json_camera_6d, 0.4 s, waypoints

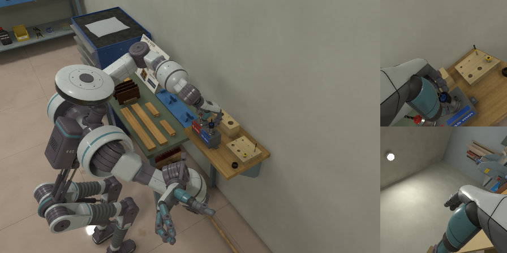R 3 271 824, 64 40 -66, -77 26 -58, 119, tips 21 -14 152, 30 130 154, 6 130 154. L 113 -14 1573, 0 72 70, -91 30 -31, 25, tips 21 -36 153, 34 -81 154, 8 -82 153. Camera 1217, -1 -72 -69
{"right": {"position": [0.003, 0.271, 0.824], "rotation": [0.063, -0.879, -0.472, -0.769, 0.259, -0.585], "gripper": 0.119, "thumb": [0.021, -0.014, 0.152], "index": [0.030, 0.130, 0.154], "middle": [0.006, 0.130, 0.154]}, "left": {"position": [0.113, -0.014, 1.573], "rotation": [0.425, 0.632, -0.648, -0.905, 0.295, -0.306], "gripper": 0.025, "thumb": [0.021, -0.036, 0.153], "index": [0.034, -0.081, 0.154], "middle": [0.008, -0.082, 0.153]}}

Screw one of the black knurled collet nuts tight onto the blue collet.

{"right": {"position": [0.003, 0.272, 0.824], "rotation": [0.064, -0.878, -0.473, -0.769, 0.259, -0.584], "gripper": 0.119, "thumb": [0.021, -0.014, 0.152], "index": [0.030, 0.130, 0.154], "middle": [0.006, 0.130, 0.155]}, "left": {"position": [0.114, -0.015, 1.573], "rotation": [0.547, 0.572, -0.611, -0.837, 0.382, -0.391], "gripper": 0.027, "thumb": [0.021, -0.035, 0.152], "index": [0.033, -0.083, 0.155], "middle": [0.008, -0.084, 0.153]}}
